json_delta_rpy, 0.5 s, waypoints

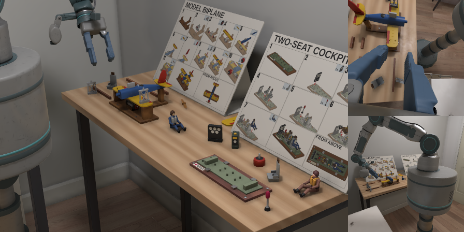R 510 122 140, -29 -54 -79, -88 48 -1, 43. Base. Camera -704 -1334 726, 68 62 -39, 66 -75 -4

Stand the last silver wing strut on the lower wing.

{"arm": {"position": {"x": 15.6, "y": 86.7, "z": -45.9}, "rotation": {"roll": 5.1, "pitch": -2.3, "yaw": -3.7}}, "base": {"forward": 0.2, "left": 0.0, "turn_left": 0.0}}
